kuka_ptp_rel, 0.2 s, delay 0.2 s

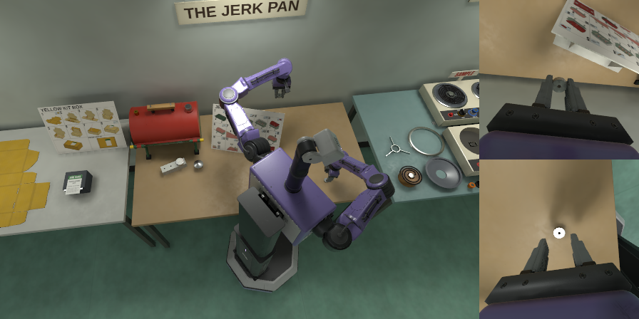R joints 98 -4 46 80 -54 -56 -50, 459 33 69, 0 0 -100, -67 -75 0, 45. L joints 152 81 31 93 -44 -114 101, 455 515 327, 0 0 -100, -82 57 0, 27. Torso joints 796. Base. Camera -391 -246 1591, 29 39 -88, 80 -60 0

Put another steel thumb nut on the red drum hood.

R: PTP_REL {A1 -2.89, A2 -1.08, A3 -1.19, A4 -2.97, A5 -0.92, A6 1.30, A7 -1.08}
L: PTP_REL {A1 0.12, A2 0.19, A3 0.00, A4 0.07, A5 -0.06, A6 -0.14, A7 0.05}
L: GRIP(0.0)
